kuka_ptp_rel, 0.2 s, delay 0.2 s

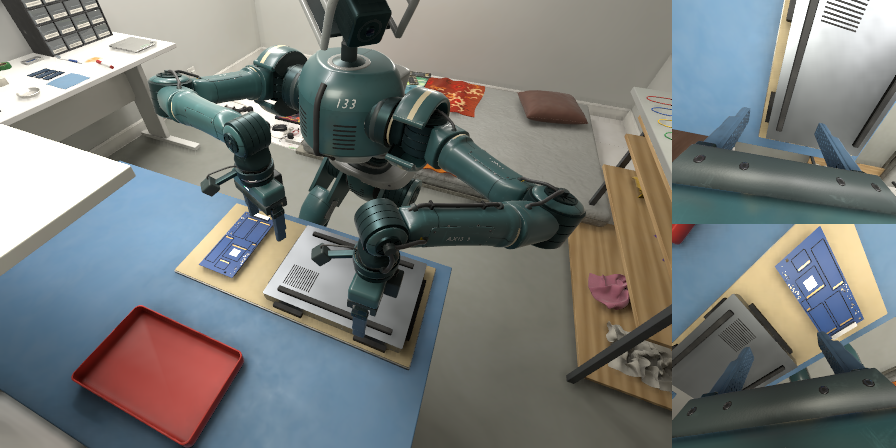R joints 102 5 -85 89 -78 96 -85, 397 58 135, 0 0 -100, -17 -99 0, 89. L joints 95 68 -82 109 96 -101 -34, 417 332 107, 0 0 -100, -97 -26 0, 91. Torso joints 246. Base. Camera 689 463 637, -55 -41 -73, -61 80 0

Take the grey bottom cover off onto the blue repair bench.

R: PTP_REL {A1 0.66, A2 -3.97, A3 -0.90, A4 0.43, A5 0.59, A6 -1.76, A7 17.44}
R: GRIP(31.4)
L: PTP_REL {A1 -0.91, A2 -0.83, A3 -0.37, A4 0.33, A5 -0.70, A6 1.06, A7 0.65}
L: GRIP(33.2)
